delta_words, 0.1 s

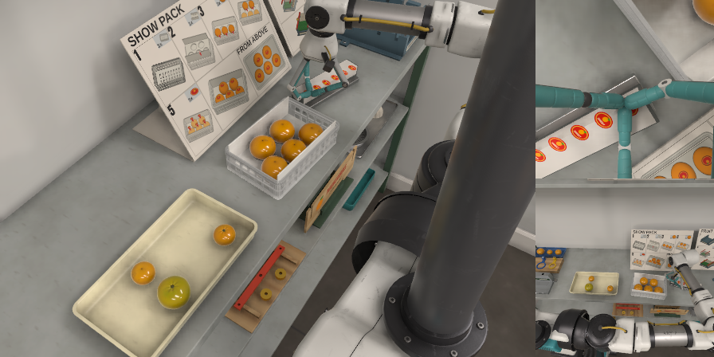R 111 766 906, -6 100 2, -94 -6 34, 1, tips 0 -7 167, 5 3 167, -7 4 166. Base. Camera 1628, 1 76 65, 100 -1 0

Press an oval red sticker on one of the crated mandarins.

R left 2 down 2 tipaway 0 close 1t500505500i498499501m502499501 B500500500
